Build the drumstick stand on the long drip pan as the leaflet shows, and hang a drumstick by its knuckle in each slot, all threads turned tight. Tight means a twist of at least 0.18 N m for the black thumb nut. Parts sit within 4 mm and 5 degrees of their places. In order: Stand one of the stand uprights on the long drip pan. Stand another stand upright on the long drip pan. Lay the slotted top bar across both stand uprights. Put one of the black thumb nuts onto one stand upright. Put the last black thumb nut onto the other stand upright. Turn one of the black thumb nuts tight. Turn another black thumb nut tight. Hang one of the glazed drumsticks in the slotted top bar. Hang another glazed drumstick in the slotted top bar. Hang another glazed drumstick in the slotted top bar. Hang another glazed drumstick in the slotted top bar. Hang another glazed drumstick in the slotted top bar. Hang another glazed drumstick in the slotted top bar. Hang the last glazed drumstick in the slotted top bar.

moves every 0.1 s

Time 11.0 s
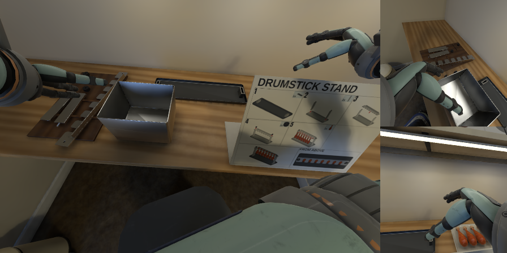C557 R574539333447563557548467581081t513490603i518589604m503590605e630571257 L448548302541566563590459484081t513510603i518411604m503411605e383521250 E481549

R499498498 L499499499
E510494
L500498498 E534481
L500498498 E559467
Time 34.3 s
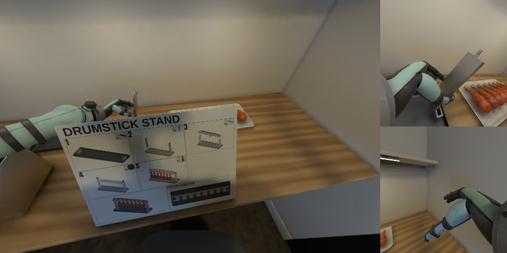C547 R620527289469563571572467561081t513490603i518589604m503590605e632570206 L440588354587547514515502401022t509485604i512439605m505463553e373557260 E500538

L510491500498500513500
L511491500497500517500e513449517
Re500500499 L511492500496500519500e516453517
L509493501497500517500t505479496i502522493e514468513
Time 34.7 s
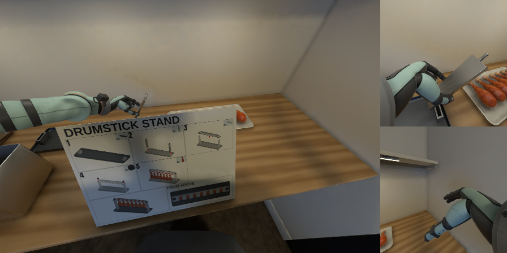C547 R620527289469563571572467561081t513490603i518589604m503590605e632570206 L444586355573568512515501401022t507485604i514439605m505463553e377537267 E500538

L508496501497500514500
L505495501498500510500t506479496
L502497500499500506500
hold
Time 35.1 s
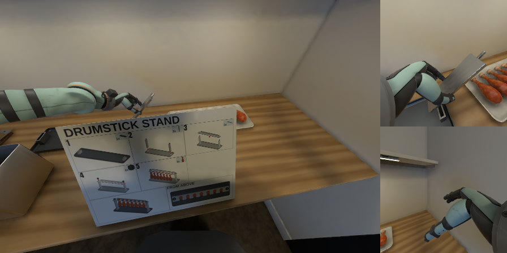C546 R620527289469563571572467561081t513490603i518589604m503590605e632571206 L446586356563577510515500401022t510486604i512440605m505463553e380533270 E500538

hold
hold
hold
Lt504477495
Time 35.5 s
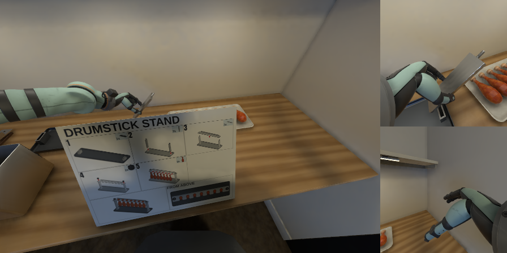C546 R620527289469563571572467561081t513490603i518589604m503590605e632571206 L446586356563577510515500401022t510486604i512440605m505463553e380532270 E500538

L501499498
hold
hold
hold
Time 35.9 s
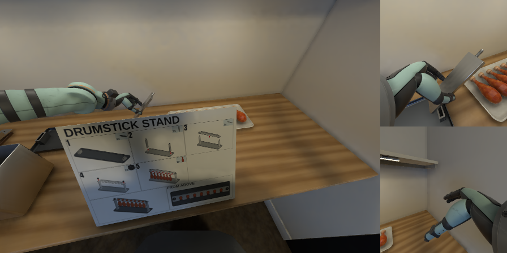C546 R620527289469563571572467561081t513490603i518589604m503590605e632571206 L447586355563577510515500401022t511486604i512440605m505463553e380533270 E500538

L499500499500499498500
L499501499500498494500
L498503499499496489500
L497506498498495486500
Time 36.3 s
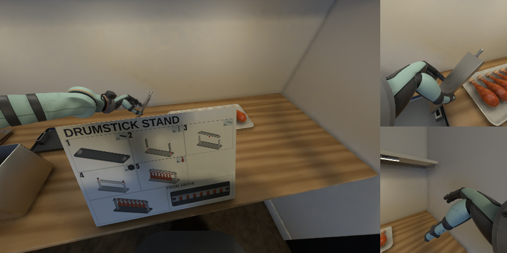C546 R620527289468563571572467561081t513490603i518589604m503590605e632571206 L446587356572569512519497402022t511486604i512440605m505463553e379534269 E500538

L497507498499495485500
L497508499499496487500
L499507499499498492500
L502505499500499496500
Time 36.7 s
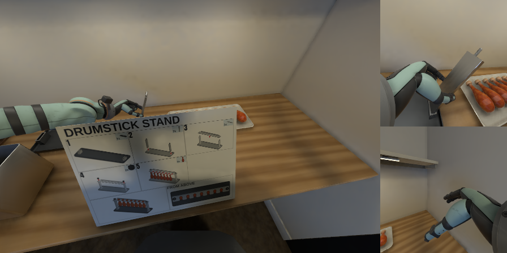C546 R620527289469563571572467561081t513490603i518589604m503590605e632571206 L446590356581557514523493403022t511486604i512440605m505463553e378539268 E500538

L503502499501500497500
L502501499501500496500
L497500498502500491500
L491499497502500487500e503487502
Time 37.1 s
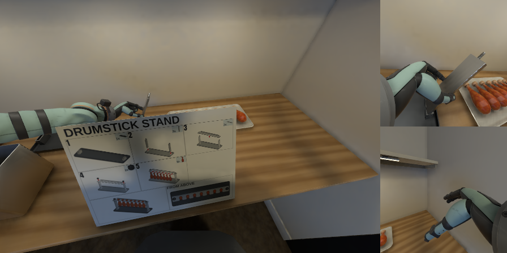C546 R620527289468563571572467561081t513490603i518589604m503590605e632571206 L446591356586548516522492403022t512486604i512440605m505463553e378541268 E500538

L489499497503500486500e504487503
L490500497503500487500
L492502497502500489500
L493504498501500492500
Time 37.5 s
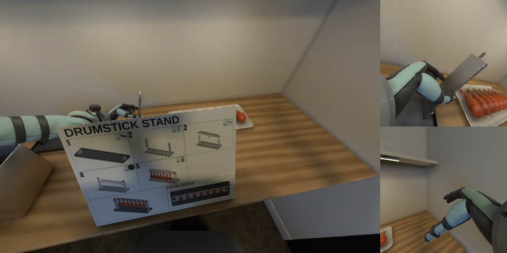C546 R620528289468563571572467561081t513490603i518589604m503590605e632571206 L442591355594531517520492402023t513486604i513440605m505463553e378539269 E500538

L493505498500500493500
L493505498500500494500
L494506498501500494500
L494506498501500494500
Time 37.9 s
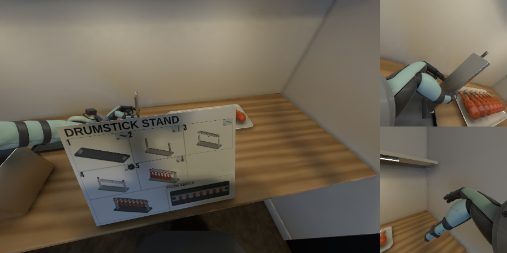C546 R620528289468563571572467561081t513490603i518589604m503590605e631571207 L440592355596521517519492402023t515487604i513440605m505463553e378541270 E500538

L495506499500499496500
hold
hold
Lt497476494i503520494
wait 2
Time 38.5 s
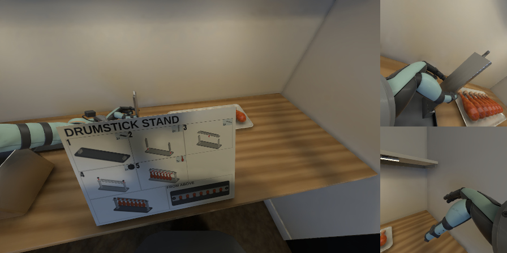C546 R620528289468563571572467561081t513490603i518589604m503590605e631571207 L440592355597518518520492402023t516487604i514440605m505463553e377543270 E500538

L497500499
L498497499t496477494
L499494500500500501500
L501490500500500503500
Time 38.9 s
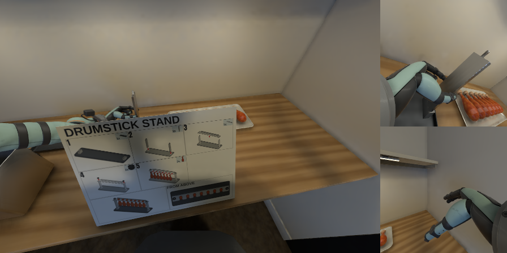C546 R620527289469563571572467561081t513490603i518589604m503590605e632571206 L440591354597519518520492402023t513486604i515440605m505463553e378542269 E500538

L505489500499500509500
L508490500497500514500t504478495
L510492500497500517500
L511493500497501518500
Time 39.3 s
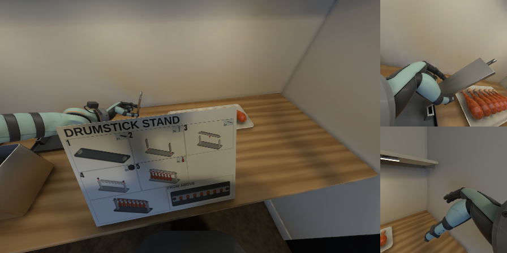C546 R620527289469563571572467561081t513490603i518589604m503590605e632571206 L443588355591537517522492403022t509486604i515440605m505463553e378537268 E500538

L509494501497501517500t506477495
L508495501498500514500
L506496500498500509500
L503497499499500505500
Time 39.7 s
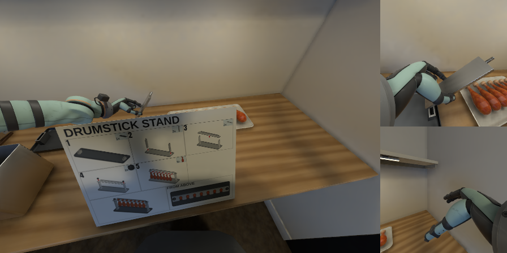C546 R620527289469563571572467561081t513490603i518589604m503590605e632571206 L445588356582555515523493403023t511486604i515440605m505463553e380531269 E500538

hold
L500499498500500501500
hold
Lt505477495i501520494
